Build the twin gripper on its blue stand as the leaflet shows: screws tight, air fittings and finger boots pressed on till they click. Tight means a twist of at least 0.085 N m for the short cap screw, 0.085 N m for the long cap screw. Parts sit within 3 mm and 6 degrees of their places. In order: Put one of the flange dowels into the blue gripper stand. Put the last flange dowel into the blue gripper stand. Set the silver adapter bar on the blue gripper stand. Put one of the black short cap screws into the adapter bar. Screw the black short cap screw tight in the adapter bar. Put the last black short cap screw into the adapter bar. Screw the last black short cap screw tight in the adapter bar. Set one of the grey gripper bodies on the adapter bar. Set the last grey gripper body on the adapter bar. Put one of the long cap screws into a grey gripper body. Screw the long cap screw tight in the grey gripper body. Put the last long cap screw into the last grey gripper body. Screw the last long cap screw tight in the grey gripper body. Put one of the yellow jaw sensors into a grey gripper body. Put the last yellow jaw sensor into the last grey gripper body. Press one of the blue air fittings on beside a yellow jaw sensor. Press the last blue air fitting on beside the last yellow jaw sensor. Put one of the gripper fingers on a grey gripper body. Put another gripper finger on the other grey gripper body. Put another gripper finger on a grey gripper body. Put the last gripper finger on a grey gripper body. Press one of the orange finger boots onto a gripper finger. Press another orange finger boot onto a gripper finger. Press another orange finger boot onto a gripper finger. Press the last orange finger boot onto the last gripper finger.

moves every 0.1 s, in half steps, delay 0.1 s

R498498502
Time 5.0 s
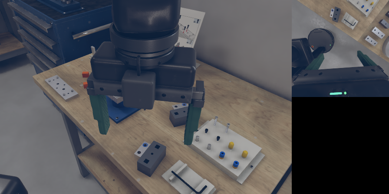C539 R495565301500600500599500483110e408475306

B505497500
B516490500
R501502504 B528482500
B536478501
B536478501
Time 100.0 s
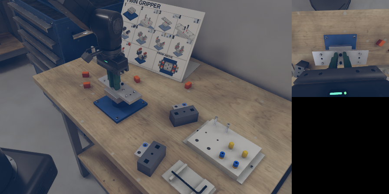C539 R468625412500600500428500569016e428492374

hold
hold
hold
hold
hold
R498500498500526500500
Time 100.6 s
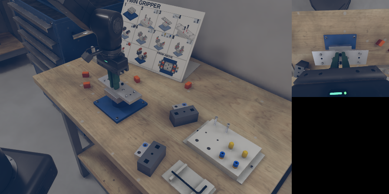C539 R468625412500600500428500569009e428492374

R498500498500574500500
R498500498500606500500
R498500498500616500500
R498500498500616500500
R498500500500616500500
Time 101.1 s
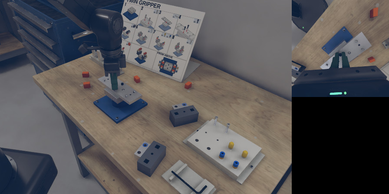C539 R468625412500600500502500600009e428492374

R498500500500616500500
R498500500500616500500
R498500500500616500500
R498500500500616500500
R498500500500616500500
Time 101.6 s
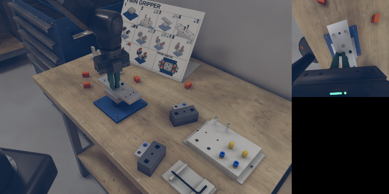C539 R468625412500600500591500542009e428492374

R498500500500616500500
R498500500500616500500
R500500500500616500500
R500500500500616500500
R500500500502616500500
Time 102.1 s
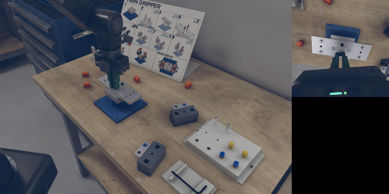C539 R468626412500600500577500437009e428492374

R500500500502616500500
R500500500500616500500
R500500500500616500500
R500500500500616498500
R500500498500618498500
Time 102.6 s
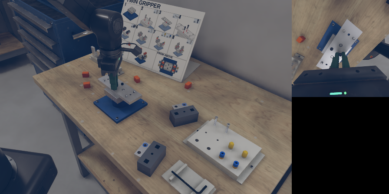C539 R468626412500600500477500403009e428492374

R500500498500616500500
R500500498500616500500
R500500498500616498500
R500500498500616498500
R498500498500616500500
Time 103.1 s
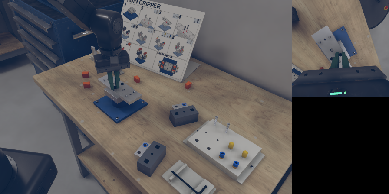C539 R468626412500600500402500479009e428492374

R498500498500590500500
R498498498500542498500
hold
hold
R498498498500500500515
R498498498500500500507
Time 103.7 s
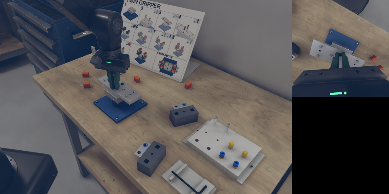C539 R468626412500600500405500530009e428492374

hold
hold
hold
hold
R498500498500492500500
R498500498500450500500
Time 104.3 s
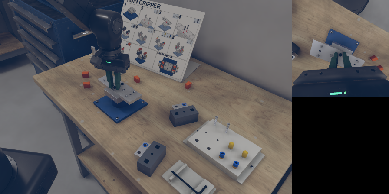C539 R468626412500600500405500530016e428492374

R500498500500406500500
R500498500500388500500
R498498498500384500500
R498498498500384500500
R498498498500384500500
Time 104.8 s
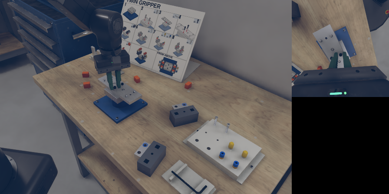C539 R468626412500600500413500451016e428492374

R498500498500384500500
R498498498500384500500
R498498498500384500500
R498498498500384500500
R498500498500384500500
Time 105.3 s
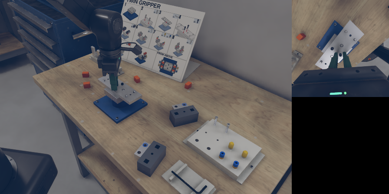C539 R468626412500600500506500400016e428492374

R498498500500384500500
R498498500500384500500
R498498498500384500500
R498498498500384500500
R500498498500384500500
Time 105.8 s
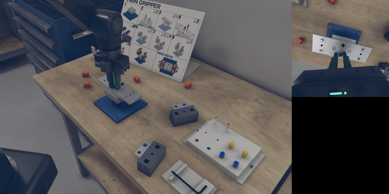C539 R468626412500600500593500462016e428492374

R500498498500384500500
R498500498500384500500
R498500498500384498500
R498498498500384498500
R498498500500384500500
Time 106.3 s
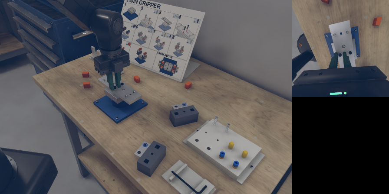C539 R468626412500600500574500567016e428492374

R498498500500384500500
R498498498500384500500
R498498498500384500500
R498498498500384500500
R498498498500392500500
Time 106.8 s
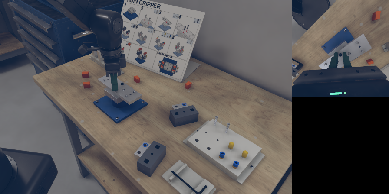C539 R468626412500600500472500596016e428492374

R498498498500432500500
hold
hold
hold
R498500498502500500484
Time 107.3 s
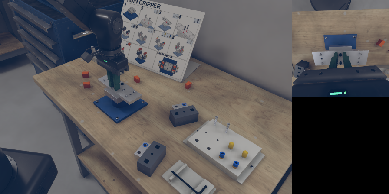C539 R468626412500600500428500569016e428492374

hold
hold
hold
hold
hold
R500498500500526500500
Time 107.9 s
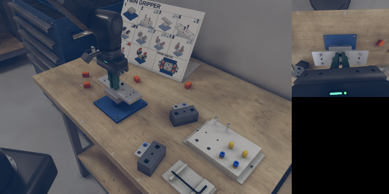C539 R468626412500600500428500569008e428492374

R500498500500574500500
R500498500500606500500
R500498500500616500500
R500498500500618500500
R500498498500616500500
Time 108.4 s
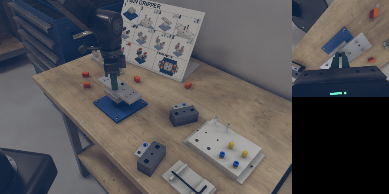C539 R468626412500600500501500600008e428492374

R500498498500616500500
R498498498500618500500
R498498498500616500500
R498498498498616500500
R498498498498616500500
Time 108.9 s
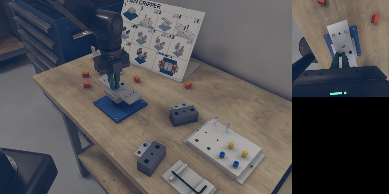C539 R468626412500600500591500542008e428492374

R498498498500616500500
R498498498500616500500
R498498498500616500500
R498498498500616500500
R498498498500616500500
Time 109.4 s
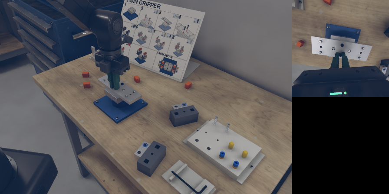C539 R468626412500600500577500437008e428492374

R498498498500616500500
R498498498500616500500
R498498500500616500500
R498498500500616500500
R498498500500616500500
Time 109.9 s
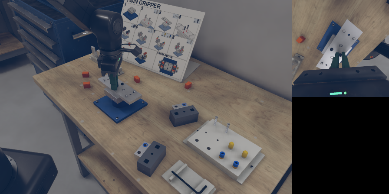C539 R468626412500600500477500403008e428492374

R498498500500616500500
R498498500500616500500
R498498500500616500500
R498498500500616500500
R498498500500616500500
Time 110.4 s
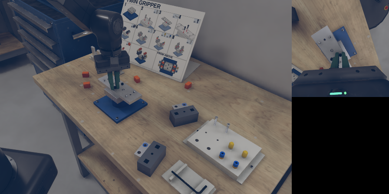C539 R468626412500600500402500479008e428492374

R500498500500590498500
R500498500500542498500
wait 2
R498498500500500500514
R498498500500500500508
hold
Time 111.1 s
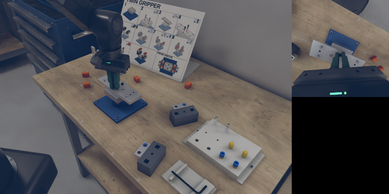C539 R468626412500600499405500531008e428493374

hold
hold
hold
R498498498502492500500
R498498498502450500500
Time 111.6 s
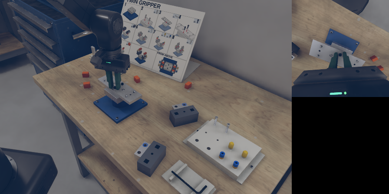C539 R468626412500600500405500530016e428493374

R500498498500406500500
R500498498500388500500
R498498498500384500500
R498498498500382500500
R498500498500384500500
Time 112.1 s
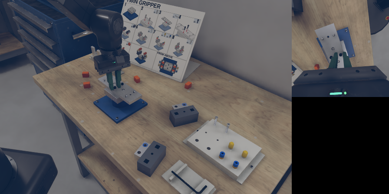C539 R468626412500600500419500441016e428492374

R498500498500384500500
R498498498500384500500
R498498498500384500500
R498498498500384500500
R498498498500384500500
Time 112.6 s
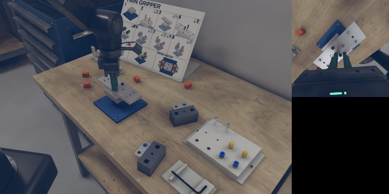C539 R468626412500600500518500402016e428492374

R498498500500384500500
R498498500500384500500
R498498498500384500500
R498498498500384500500
R498498498500384500500
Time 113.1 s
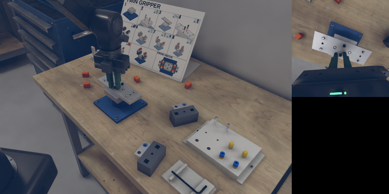C539 R468626412500600500596500473016e428492374

R498500498500384500500
R500500498500384500500
R500498498500384500500
R498498498500384500500
R498498498500384500500
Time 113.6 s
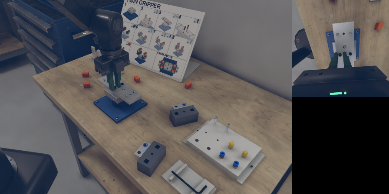C539 R468626412500600500566500575016e428492374

R498498500500384500500
R498498500502384500500
R498498498502384500500
R498498498500384500500
R498498498500392500500
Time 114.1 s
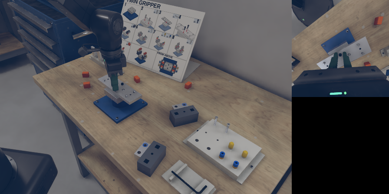C539 R468626412500600500461500592016e428492374

R498500498500434500500
R498498498500478500500
hold
hold
R498500498500500498484
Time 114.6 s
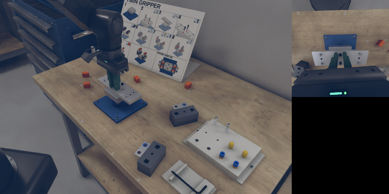C539 R468626412500600500428500569016e428492374

hold
hold
hold
hold
hold
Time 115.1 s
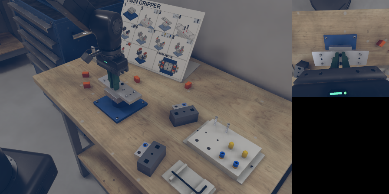C539 R468626412500600500428501569009e428492374

R500498500502508500500
R500498500502550500500
R500498500500594500500
R500498500500612500500
R500498500500616500500
R500498500500618500500
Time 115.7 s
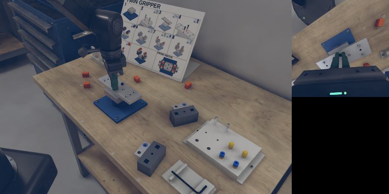C539 R468626412500600500479500598009e428492374

R500498500500618498500
R500498498500616498500
R500498498500616500500
R498498498500616500500
R498498498500616500500
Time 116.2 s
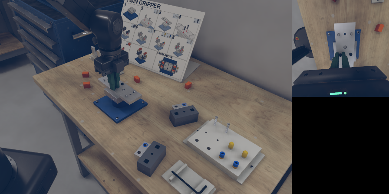C539 R468626412500600500579500561009e428492374

R498498498500616500500
R498498498500616500500
R498498498500616500500
R498498498500616500500
R498498498500618500500
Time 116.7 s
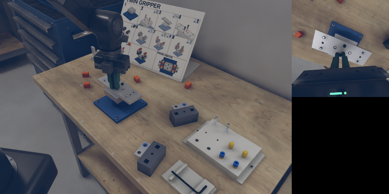C539 R468626412500600500590500456009e428492374

R498498498500618500500
R498498498500616500500
R498498500500616500500
R498498500500616500500
R498498500500616500500
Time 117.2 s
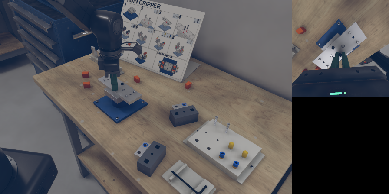C539 R468626412500600500498500400009e428492374

R498498500500616500500
R498498500500616500500
R498498500500616500500
R498498500500616500500
R498498500500616500500
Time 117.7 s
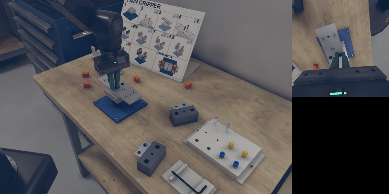C539 R468626412500600500409500458009e428493374

R498498500500608500500
R498498500500566498500
R500498500500522498500
hold
hold
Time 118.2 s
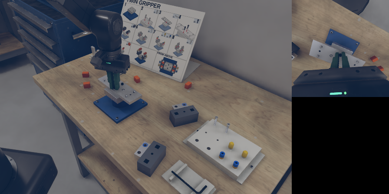C539 R468626412500600500405500531009e428493375

R498498500502500500515
R498498500502500500507
R498498500500498500500
hold
R498498498500474500500
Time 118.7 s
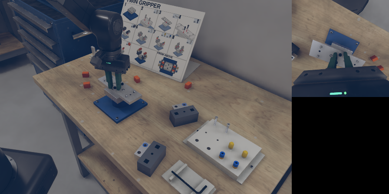C539 R468626412500600500405500531024e428493374

R498498498500430500500
R500498498500398500500
R500498498500390500500
R498498498500390500500
R498498498502390500500
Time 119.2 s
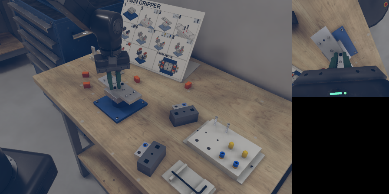C539 R468626412500600500407500464016e428493375

R498498498502388500500
R498498498500388500500
R498500498500390500500
R498500498500390500500
R498498498500390500500
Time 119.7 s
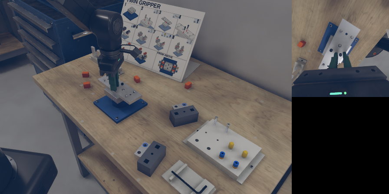C539 R468626412500600500487500401016e428492374

R498498500500390500500
R498498500500388500500
R498498498500388500500
R498498498500390498500
R498498498500390498500
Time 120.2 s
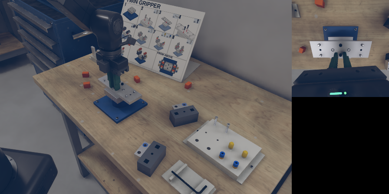C539 R468626412500600500581500441016e428492374

R498498498500390500500
R500498498500390500500
R500500498500414500500
R498500498500460500500
hold
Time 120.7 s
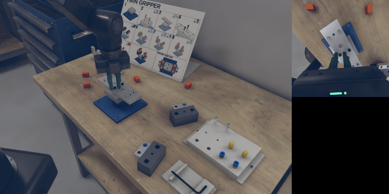C539 R468626412500600500594500535016e428492374

hold
R498498500500500500484
hold
R498498498
hold
hold
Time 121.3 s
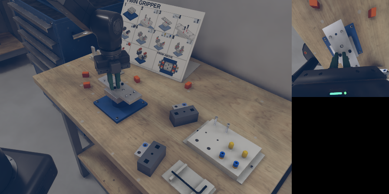C539 R468626412500600500592500539009e428493374

hold
R500498498500508500500
R500498498500548500500
R500498498500590498500
R498498498500608498500
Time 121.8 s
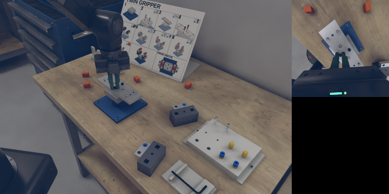C539 R468626412500600500599500514009e429493374

R498498498500610500500
R498498498500610500500
R498498498500610500500
R498498498500610500500
R498498498500612500500
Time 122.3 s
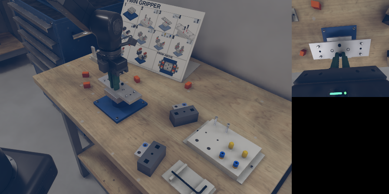C539 R468626412500600500561500420009e428492374

R498498498500612500500
R498498498500610500500
R498498500500610500500
R498498500502610500500
R498498500502612500500
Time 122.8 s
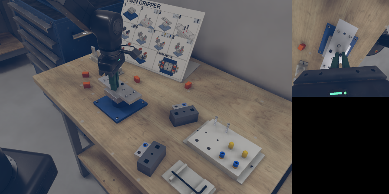C539 R468626412500600499460499409009e428493375

R498498500500612500500
R500498498500612500500
R500498498500612498500
R498498498500612498500
R498498500500602500500
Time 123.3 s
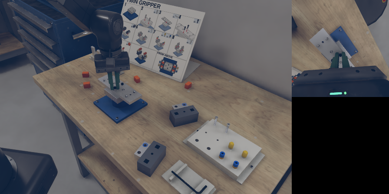C539 R468626412500600500400500492009e429493374

R498498500500564500500
hold
R498498498
hold
R498498498500500500540
R498498498500500500540
R498498498500500500540
